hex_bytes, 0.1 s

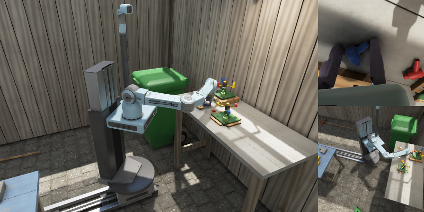R 417 816 1534, 9 98 15, 84 0 -54, 45. Base. Camera 832, 0 48 88, 100 0 0

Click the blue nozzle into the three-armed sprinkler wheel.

7FD8077FF800800800618800800800
